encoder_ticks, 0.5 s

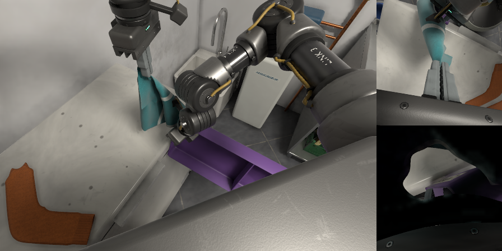R joints 87 19 -114 126 -64 -41 164, 441 -98 917, 37 20 -91, 46 -89 0, 14. L joints 126 -8 -107 85 -71 37 56, 477 -50 1194, 0 0 -100, -78 62 0, 2. Torso joints 809. Base. Camera 115 -25 1492, 51 -18 -84, -34 -94 0
3033,2264,753,3480,1320,1579,3908,14,3484,1958,831,3017,1245,2474,2681,2,809,0,0,2048

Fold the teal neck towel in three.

3016,2283,739,3510,1337,1516,3905,14,3481,1939,847,3020,1245,2469,2708,0,810,0,0,2048
